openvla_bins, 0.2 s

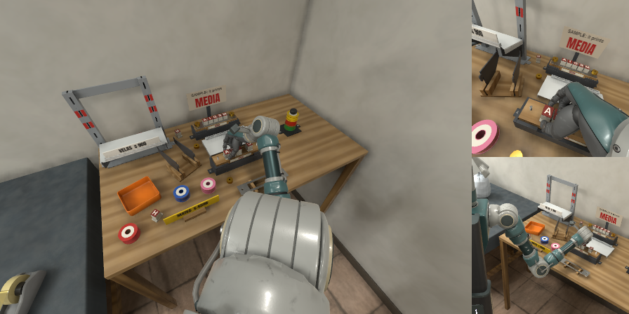R -34 -17 801, -37 75 54, -44 -66 61, 18, tips 16 23 124, 15 70 125, 7 43 68, -10 42 59, -22 41 53. Base. Head -72 47. Camera 1446, 0 -68 -73

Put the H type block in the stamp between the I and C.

128 126 126 128 127 127 51 128 128 128 128 128 128 128 129 130 128 128 129 128 128 129 128 128 128 128 128
